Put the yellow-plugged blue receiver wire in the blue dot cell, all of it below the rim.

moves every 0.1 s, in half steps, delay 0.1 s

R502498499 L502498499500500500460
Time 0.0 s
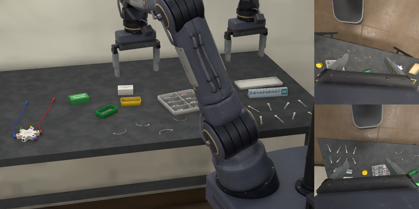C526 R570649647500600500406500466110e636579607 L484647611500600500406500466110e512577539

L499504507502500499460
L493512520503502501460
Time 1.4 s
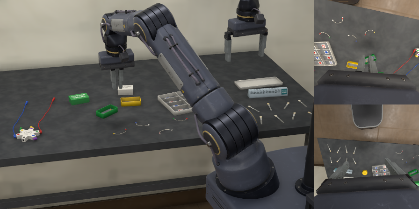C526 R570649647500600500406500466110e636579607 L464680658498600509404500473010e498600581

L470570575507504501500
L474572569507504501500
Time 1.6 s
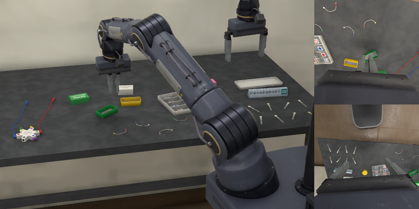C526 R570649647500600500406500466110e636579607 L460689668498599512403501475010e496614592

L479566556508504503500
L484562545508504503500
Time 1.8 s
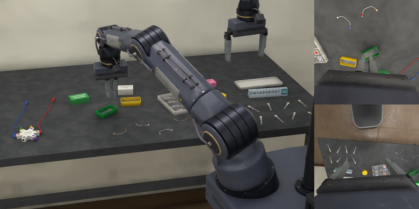C526 R570649647500600500406500466110e636579607 L458695673498599514403501476010e495619595

L490546528
L495534515505502502500
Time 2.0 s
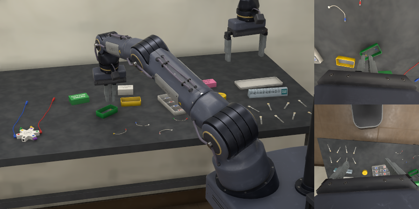C526 R570649647500600500406500466110e636579607 L456702678497599516403500478010e495631600

L499516507
hold
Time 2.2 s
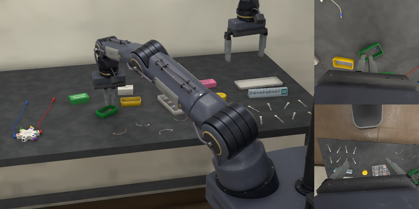C526 R570649647500600500406500466110e636579607 L456704679496598517402500478010e495632601

L502500499
hold
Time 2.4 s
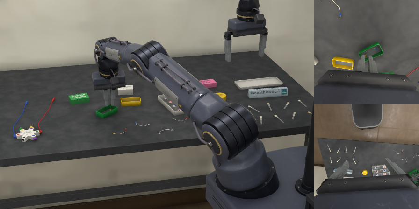C526 R570649647500600500406500466110e636579607 L456705679496598517402500478010e495632601

hold
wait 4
L503496497
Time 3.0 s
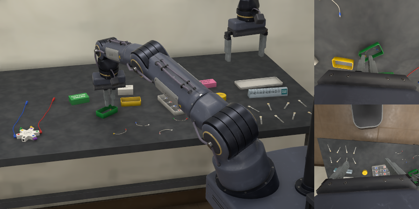C526 R570649647500600500406500466110e636579607 L456705679496598518402500478010e495632601

L505496496
hold
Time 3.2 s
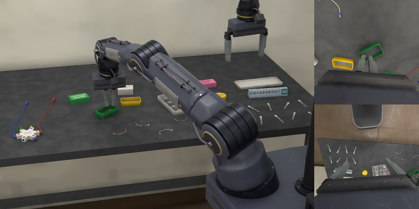C526 R570649647500600500406500466110e636579607 L456705679496598518402500478010e495632601

hold
hold
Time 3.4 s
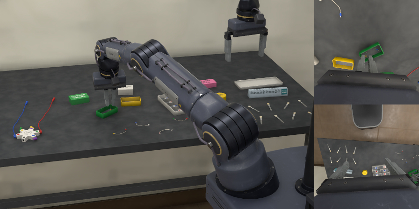C526 R570649647500600500406500466110e636579607 L456705679496598518402500478010e495631600

L502500499
L502504499
L502508499
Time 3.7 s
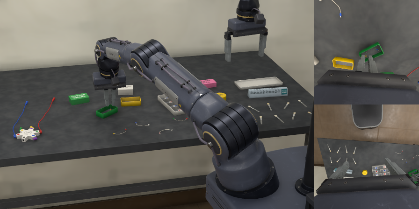C526 R570649647500600500406500466110e636579607 L456705679496598518402500478010e495631600

L502510499
L502510499
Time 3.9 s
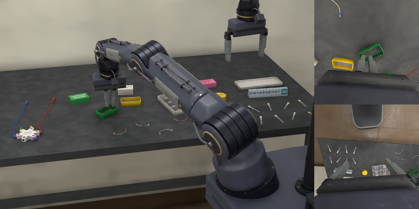C526 R570649647500600500406500466110e636579607 L456706679496598518402500478010e495632601

L502510499
L502510499
